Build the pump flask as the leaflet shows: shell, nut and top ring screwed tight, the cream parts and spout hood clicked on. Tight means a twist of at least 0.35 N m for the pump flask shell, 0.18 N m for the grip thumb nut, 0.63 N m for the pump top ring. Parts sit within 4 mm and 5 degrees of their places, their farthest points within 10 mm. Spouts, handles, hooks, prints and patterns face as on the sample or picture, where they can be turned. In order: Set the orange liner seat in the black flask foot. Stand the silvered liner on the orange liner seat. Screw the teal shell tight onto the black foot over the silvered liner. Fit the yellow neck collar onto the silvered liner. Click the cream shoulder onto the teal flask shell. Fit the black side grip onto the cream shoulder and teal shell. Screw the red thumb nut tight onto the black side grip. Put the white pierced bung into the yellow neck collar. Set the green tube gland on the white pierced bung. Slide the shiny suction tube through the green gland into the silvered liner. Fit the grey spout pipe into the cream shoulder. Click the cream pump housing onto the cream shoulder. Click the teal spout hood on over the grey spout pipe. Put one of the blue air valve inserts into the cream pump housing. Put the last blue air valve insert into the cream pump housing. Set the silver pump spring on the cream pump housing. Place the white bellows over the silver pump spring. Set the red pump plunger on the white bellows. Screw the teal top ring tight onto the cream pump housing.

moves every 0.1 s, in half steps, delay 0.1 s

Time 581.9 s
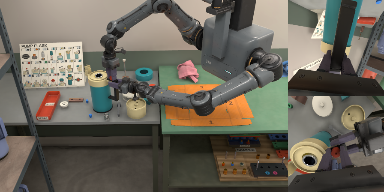C535 R447726620500600500572500430026e514615614 L444732621415508553447500415029e558710535

R500500500500442500500
R500500498500418500500
R500500498500400500500
R500500498500392500500
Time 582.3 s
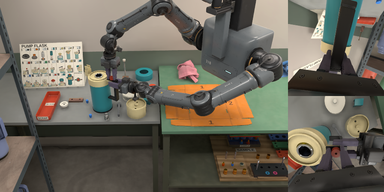C535 R447726620500600500598500482037e514619609 L444732621415508553447500415029e558710535

R498500502500392500500
R498500502500394500500
R500500502500394500500
R500500500500392500500
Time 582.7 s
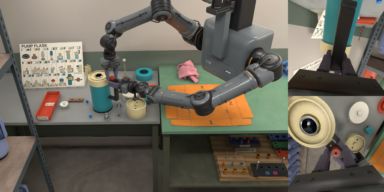C535 R447726620500600500579500561037e514624603 L444732621415508553447500415029e558710535

R500500500500394500500
R498500500500394500500
R498500500500392500500
R500500502500392500500e498518486
